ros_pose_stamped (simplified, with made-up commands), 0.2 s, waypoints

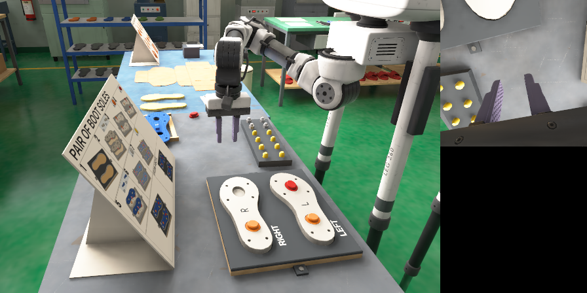R 572 55 103, 0 -1 -100, 100 0 0, 32. Base. Camera 741 839 510, -17 -86 -48, -98 18 2
pose: {position: {x: 0.5722, y: 0.0552, z: 0.1028}, orientation: {x: 0.707, y: 0.707, z: -0.003, w: 0.002}}
gripper: {position: 0.0320}
base: {forward: 0.0000, left: 0.0000, turn_left: 0.000}

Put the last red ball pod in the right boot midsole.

pose: {position: {x: 0.5716, y: 0.0560, z: 0.1032}, orientation: {x: 0.707, y: 0.707, z: -0.003, w: 0.003}}
base: {forward: 0.0241, left: -0.0264, turn_left: 0.000}
